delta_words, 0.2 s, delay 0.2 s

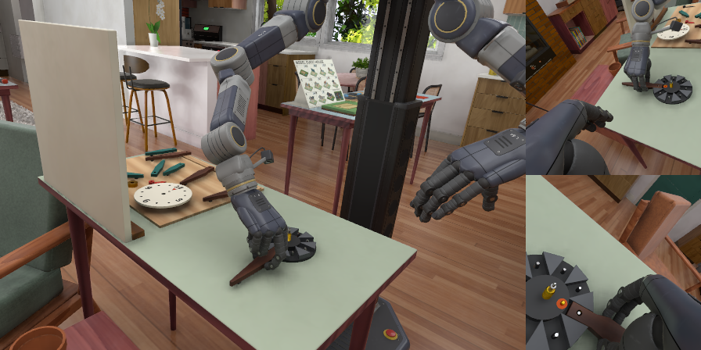R 30 421 624, -2 100 -1, 74 1 -67, 22, tips 15 27 125, 24 64 125, 6 64 125, -10 43 56, -22 41 51. L 308 233 515, -3 97 26, 99 0 13, 96, tips 15 12 123, 21 -106 124, 4 -106 125, -13 -107 122, -28 -104 102. Base. Camera 1217, 2 37 93, 100 -6 0

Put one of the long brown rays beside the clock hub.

R up 2 near 1 tipaway 0 open 2t500498500i500502500m500502500r500500500l501499501 L right 0 B500500500
